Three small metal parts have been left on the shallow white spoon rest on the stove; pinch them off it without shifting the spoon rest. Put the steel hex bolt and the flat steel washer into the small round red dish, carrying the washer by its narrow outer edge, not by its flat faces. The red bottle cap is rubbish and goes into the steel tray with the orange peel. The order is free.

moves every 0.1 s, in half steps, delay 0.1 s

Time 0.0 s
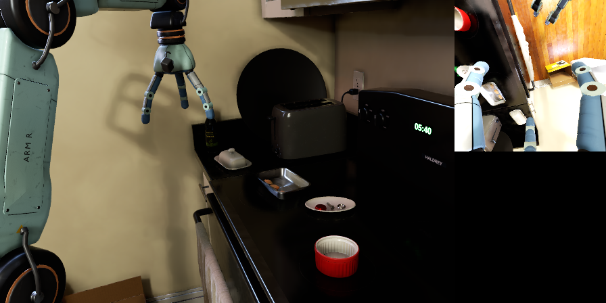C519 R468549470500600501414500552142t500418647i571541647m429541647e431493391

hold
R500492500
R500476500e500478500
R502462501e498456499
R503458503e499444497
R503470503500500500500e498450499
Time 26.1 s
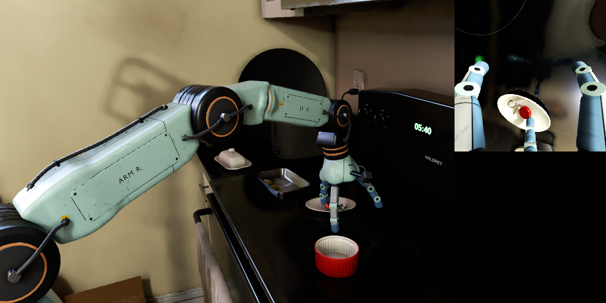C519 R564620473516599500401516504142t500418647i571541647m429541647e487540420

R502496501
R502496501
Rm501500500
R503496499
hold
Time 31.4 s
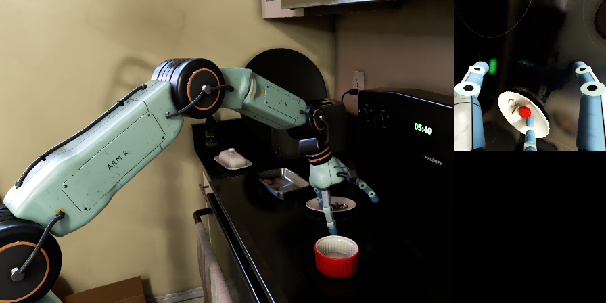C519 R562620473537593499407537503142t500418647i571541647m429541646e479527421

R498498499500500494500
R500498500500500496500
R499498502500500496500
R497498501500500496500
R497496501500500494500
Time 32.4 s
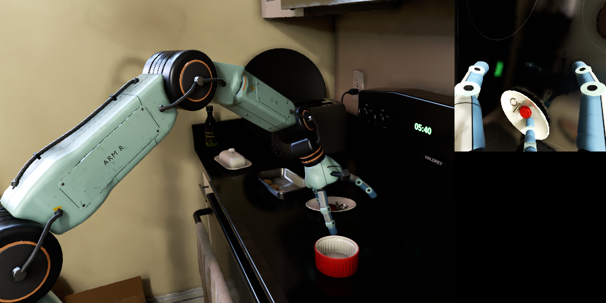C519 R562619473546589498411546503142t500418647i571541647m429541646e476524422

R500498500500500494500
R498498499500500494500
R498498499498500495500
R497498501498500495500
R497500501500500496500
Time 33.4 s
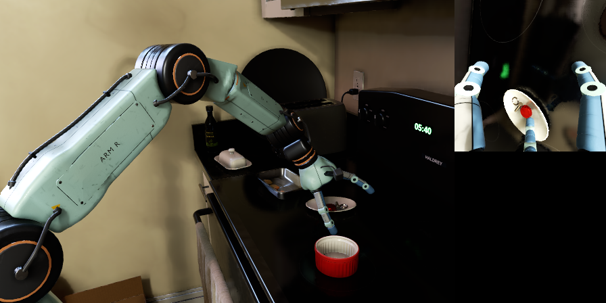C519 R561618473554584498416554503142t500418647i571541647m429541646e474521422

R500498500500500496500
R498498499500500496500
R498498499500500494500
R498498499500500494500
R497498501500502496500
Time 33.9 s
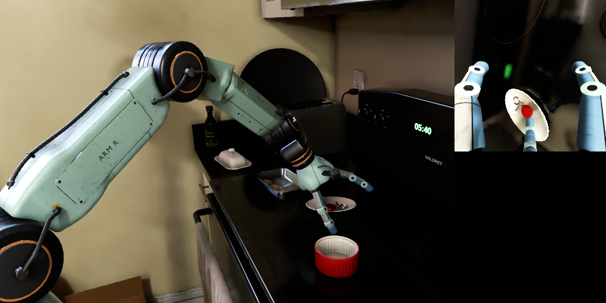C519 R561617473558581498419558503142t500418647i571541647m429541646e472520422

R497498501500500496500
R498500499498500495500
R498498499500500494500
R497498501500500494500
R497498501500500496500
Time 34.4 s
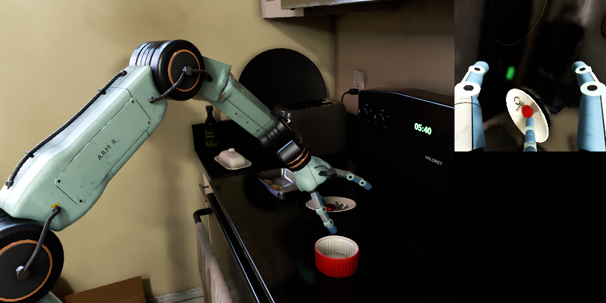C519 R560617473562579497421562503142t500418647i571541647m429541646e471520423

R500498500500500496500
R500498500500500496500
R498498499500500496500
R498498499500500496500
R500498500500500496500
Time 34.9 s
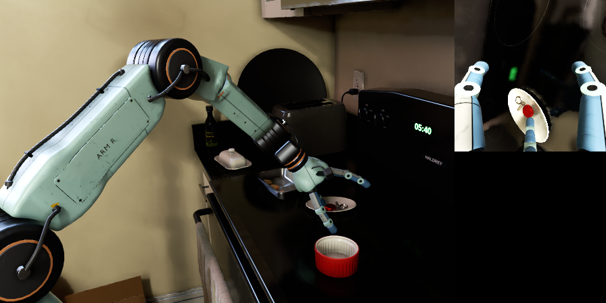C519 R560616473565576497425566502142t500418647i571541647m429541646e470519423

R500500500
hold
hold
R498500499504498500500
R498500499509496499500
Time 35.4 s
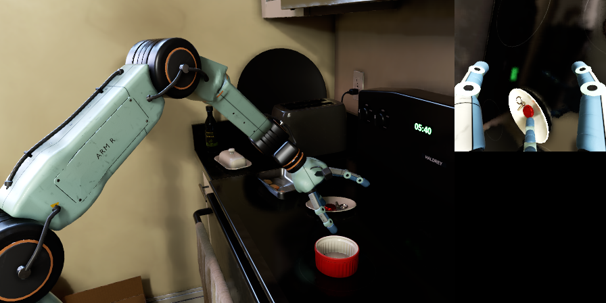C519 R560616473567574498426567503142t500418647i571541647m429541646e470519423

R497500497511496498500
R497502497511496498500
R498500499508498501500
R498500499
R498500499500500500500
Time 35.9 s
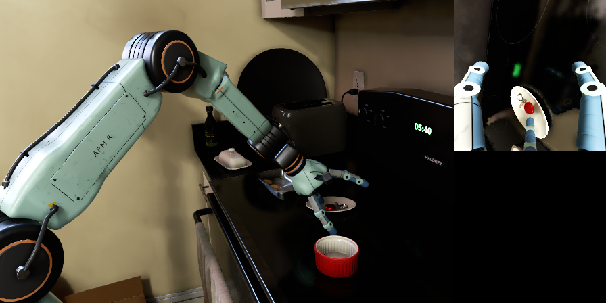C519 R559616473567574505426567506142t500418647i571541647m429541646e470516421

hold
hold
hold
R500504500
R500508500
R500510500
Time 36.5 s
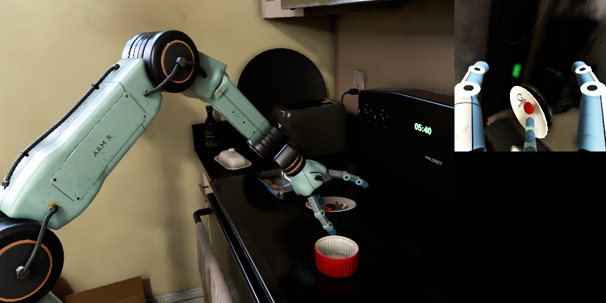C519 R559617473567574505426567506142t500418647i571541647m429541646e470516421

R500508500
R500506500
R500500500
R502500501i500502500
Ri500503499
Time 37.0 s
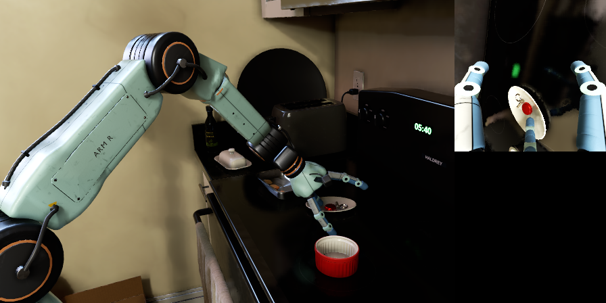C519 R559618473567574505426567506142t500418647i571540647m429541646e470517421

hold
hold
Ri500503500
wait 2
R500504500
R496504499
R494504500
R493504502i500505499
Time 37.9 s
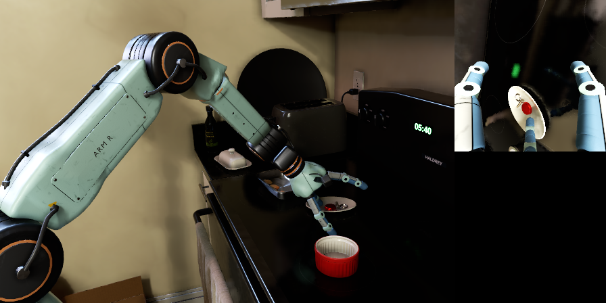C519 R558618473567574505426567505142t500418647i571539648m429541646e470517421

R493504502i500506498
hold
R497502501i500507498
Ri500508498
hold
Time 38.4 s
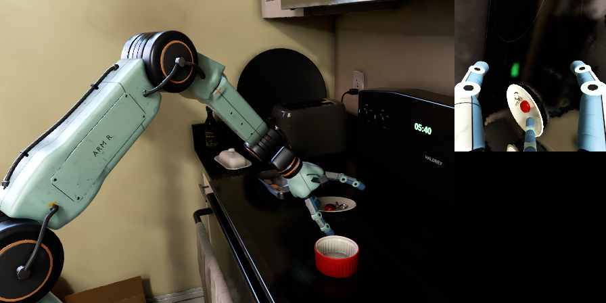C519 R557618473567574505426567505142t500418647i571539647m429541646e469516422

Rt500501500i499506499m501499500
R500498500t500512500i489496500m511494500
R500490500504502500500t500512500i489495500
R502484501t500511500i490494500m510495500
R502480501503502499500t500507500i491494500m510495500
R502480501502502501500t500506500i490494500m510494500
R499480502504504501500t500505500i490494500m510494500
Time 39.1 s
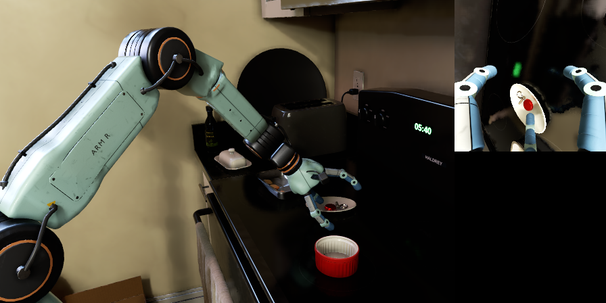C519 R557615473568574505426567507118t500432647i558534647m442534647e468514421

R500484504504506501500t500505500i490494500m510494500
R500492506505506504500t500507500i490494500m510494500
R500498506507508505500t500508500i490494500m510494500
R502500507509510505500t500509500i490494500m510494500
R501498509509512505500t500509500i490494500m510494500
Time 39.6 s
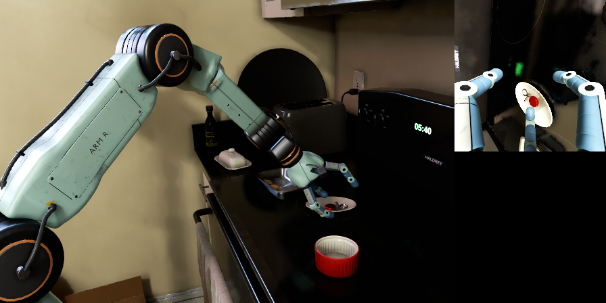C519 R557612474566575505425564515085t500444647i541524647m459524647e468514420

R500498511511514506500t500509500i490494500m510494500
R500500513511516506500t500509500i490494500m511494500
R501498513510516508500t500512500i490494500m510494500
R501498513512518509500t500512500i495497500m505497500
R502500511514518509500t500513500i496498500m503498500
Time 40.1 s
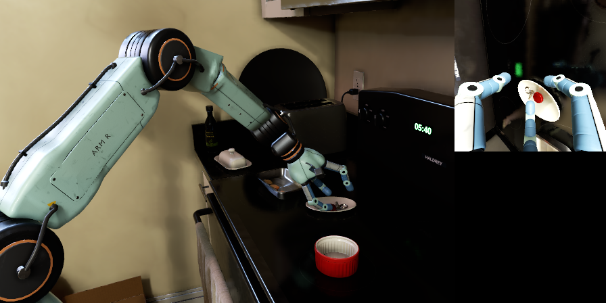C519 R557611477562579504424558530056t500457647i528516647m472516647e468515421

R501500513512518509500t500502499i497498499m503498499
R501498513512520507500t500507497i489494496m510494496
R501500515512522507500t500503500i499499500m501499500
R501500515512522509500t500510498i492495497m508496497
R501500515512522509500t500515496i486492493m514492493
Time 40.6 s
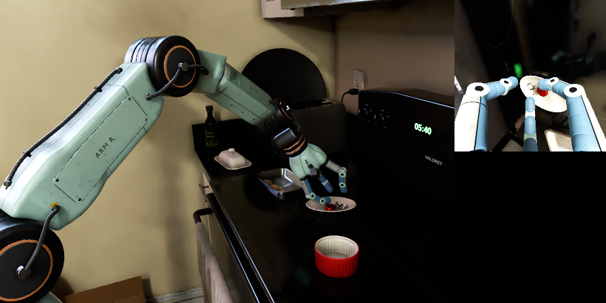C519 R557611481556583502428548550034t500469645i519511645m480511645e470519423

R501500515512522509500t500501500i504502501m496503501
R501502515512522509500t500496502
R503502514512520509500i512507505m488507505
R503504514510520508500
R501506513508522507500
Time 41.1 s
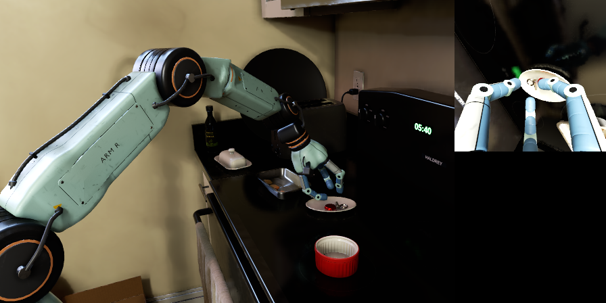C519 R558612485549587500438534570038t500473646i523513646m477514646e473525426

R501506513509520505500
R501508513509520505500
R502508511509518505500
R500510511508516507500
R500510511506516507500
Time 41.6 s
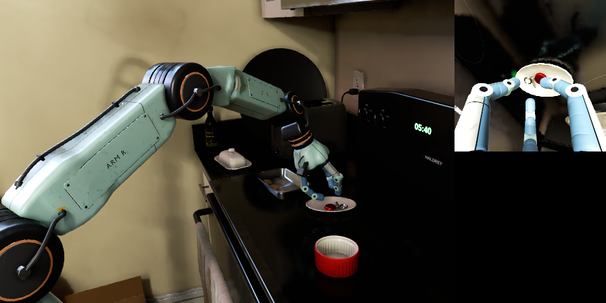C519 R558614489543590499450525583039t500472646i524514647m476514647e475532428

R501510509505514504500
R501510509503512503500
R500508506503510503500
R500508504504508501500
R501506503
